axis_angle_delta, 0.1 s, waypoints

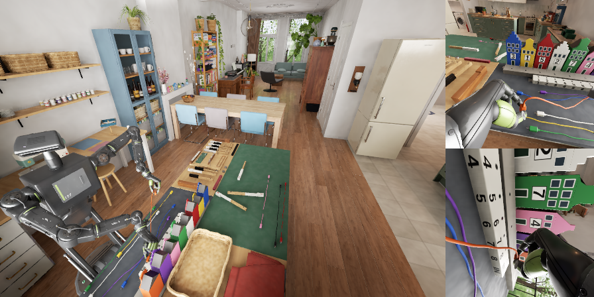R 626 -30 67, 28 -72 -63, 94 34 3, 1, tips 14 36 123, 17 58 124, 6 45 63, -10 42 56, -22 42 51. L 359 329 121, 32 -54 -78, -85 -53 2, 1, tips 15 -36 124, 15 -60 126, 7 -45 64, -10 -43 58, -22 -42 52. Base. Camera 1247 -374 1077, -37 78 -51, 91 42 -2

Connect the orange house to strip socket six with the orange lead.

right position: -0.3 -0.6 1.7; rotation: 0.84 -0.22 -0.49 8.4; gripper: 0.0; thumb: 0.3 0.7 -0.2; index: 0.0 -0.8 -0.3; middle: 0.0 0.0 0.0; ring: 0.0 0.1 -0.1; little: 0.0 0.0 0.0
left position: 0.8 -1.9 -0.2; rotation: 0.12 -0.99 0.01 0.5; gripper: 0.0; thumb: 0.1 -0.7 -0.2; index: 0.1 0.7 -0.2; middle: 0.0 0.0 -0.1; ring: 0.0 0.0 -0.1; little: 0.0 0.0 0.0
base: 0.0 0.0 0.0
